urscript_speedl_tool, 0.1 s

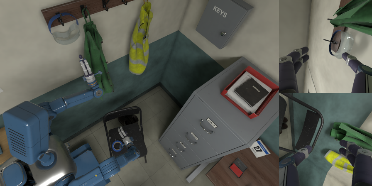R -11 1342 435, -38 33 86, -51 -85 10, 74, tips 0 -46 146, 12 45 147, -12 45 147. L -270 755 669, -30 -86 42, -39 51 77, 88, tips 0 53 145, 12 -52 147, -12 -52 147. Camera 2255, 8 85 52, 100 -9 0

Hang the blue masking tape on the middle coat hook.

speedl(in_tool([0.000, 0.000, 0.000, 0.00, 0.00, 0.00]), a=5) # right
rq_move(105) # right
set_thumb([0.000, 0.000, 0.000]) # right
set_index([0.000, 0.000, 0.000]) # right
set_middle([0.000, 0.000, 0.000]) # right
speedl(in_tool([0.035, -0.044, -0.096, 0.36, 0.34, -0.44]), a=5) # left
rq_move(114) # left
set_thumb([0.000, 0.000, 0.000]) # left
set_index([0.000, 0.039, 0.001]) # left
set_middle([0.000, 0.039, 0.001]) # left
